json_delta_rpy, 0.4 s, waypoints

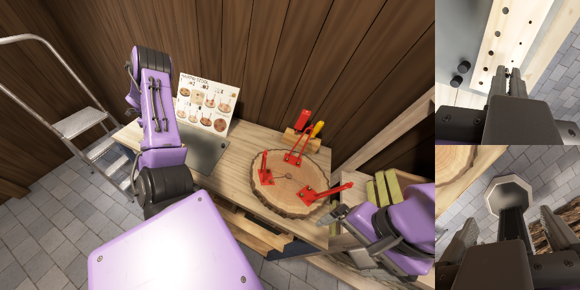R 356 -44 277, 0 0 -100, 0 -100 0, 94. L 105 742 103, 5 -2 -100, -75 -66 -2, 9. Base. Head 58 49. Camera 92 66 665, 35 56 -75, 85 -53 0

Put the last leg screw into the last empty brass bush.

{"right": {"position": {"x": -0.2, "y": 0.2, "z": 0.1}, "rotation": {"roll": 0.1, "pitch": 0.0, "yaw": 0.0}}, "left": {"position": {"x": 104.0, "y": -108.2, "z": 40.1}, "rotation": {"roll": 0.8, "pitch": 1.1, "yaw": -31.7}, "grip": 0.05}}
